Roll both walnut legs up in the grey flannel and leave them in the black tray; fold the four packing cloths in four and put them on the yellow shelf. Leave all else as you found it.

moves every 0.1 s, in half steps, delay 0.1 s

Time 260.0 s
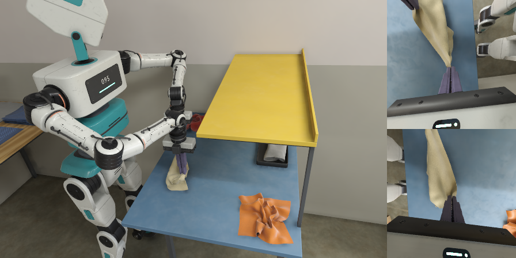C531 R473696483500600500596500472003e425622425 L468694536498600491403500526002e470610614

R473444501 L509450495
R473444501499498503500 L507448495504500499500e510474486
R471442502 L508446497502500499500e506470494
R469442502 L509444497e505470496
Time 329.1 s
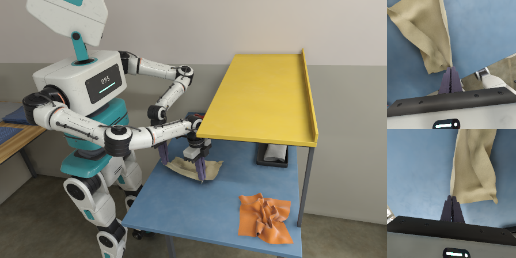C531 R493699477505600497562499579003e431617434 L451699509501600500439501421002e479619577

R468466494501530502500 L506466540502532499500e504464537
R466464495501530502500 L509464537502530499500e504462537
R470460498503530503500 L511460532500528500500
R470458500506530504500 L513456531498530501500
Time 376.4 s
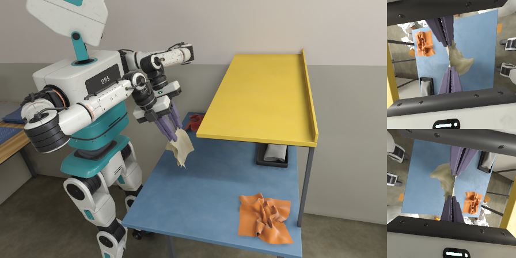C531 R471640465536593511593466484002e403583397 L475640486530593479407534516002e482591569

hold
hold
hold
hold
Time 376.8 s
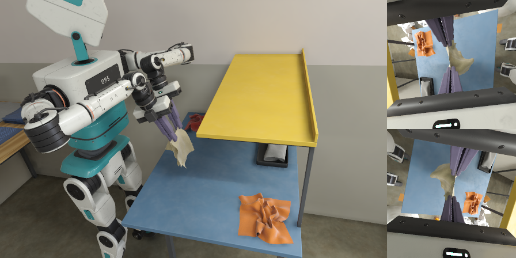C531 R471640465536593511593466484002e403583397 L475640486530593479407534516002e482591569

hold
R501500502 L501502504
R505504520499500504500 L505506521501500502500
R511510543501502508500 L511510545502500506500
R516516569501504510500 L518514570502502512500
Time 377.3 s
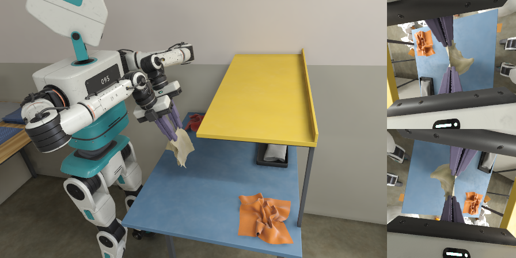C531 R471640466536593511593466484002e405583399 L475640487530593479407534516002e482591571

R516518583502504512500 L521520584503504514500
R516522588503504516500 L520524588503504516500
R516526588504506518500 L520528588504504518500
R514530582504506518500e556504576 L518530581504504518500
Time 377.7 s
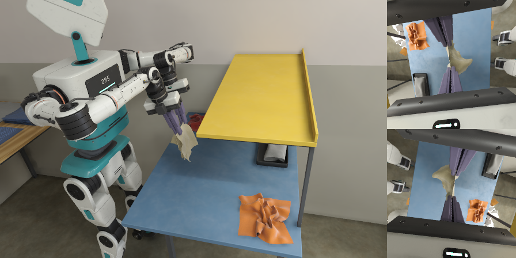C531 R475644483526596511595477481002e419583411 L479645504520596480405524519002e481596589

R511530574502506516500e548508570 L515534573504506518500
R507530563503506516500e538516561 L511534562506506517500
R504532554504504518500 L509534550505504515500
R501532540503504516500 L504536537503504516500
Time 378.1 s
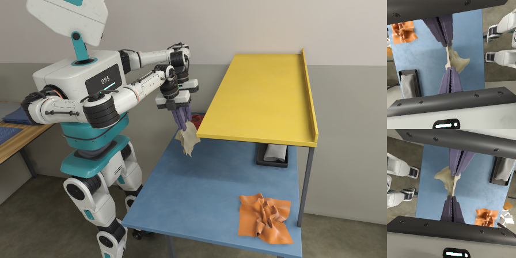C531 R478650500514598512597490477002e430586427 L483652520506598482403510523002e475600606

R500534530505504513500 L503538527503504516500
R498536520503504509500 L500542517
R496538512 L497548510
R495538510 L496550508
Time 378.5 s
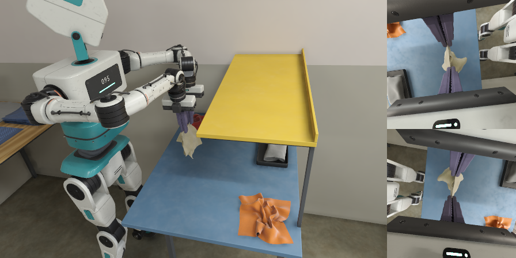C531 R478658506503599515597500474002e433591434 L483660526496599484403500526002e473604610

R496538506 L496550506e494512506
R497536497 L495548498500500500500
R497534486 L495542487498500501500
R493530473 L493540473496500501500
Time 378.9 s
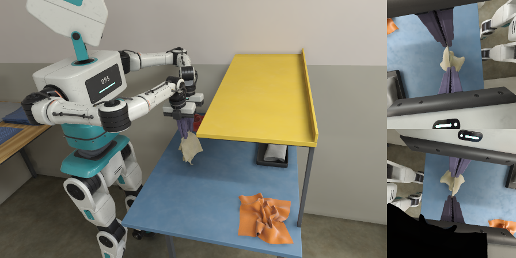C531 R477666507504599515596500474002e434595435 L482671527496599484403500526002e472607612

R489528462498500501500 L491538461496500501500
R489526455e487502469 L488538453
R488526453498500501500 L487538451496500499500
R489524457498500501500 L486538454
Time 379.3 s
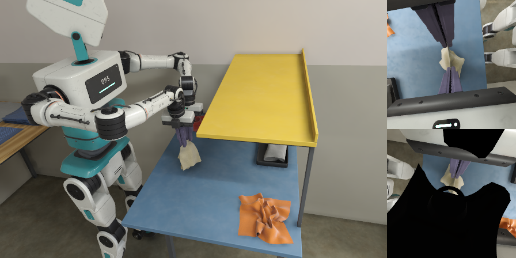C531 R475673500504599514596500474002e431598429 L480679519495598482403500526002e474612606

R488524460 L487538456496500501500
R488526460496500501500 L489540455494500502500e506518468
R488526460496500501500 L488542453494500502500
R489522463496500501500 L489538457494500500500
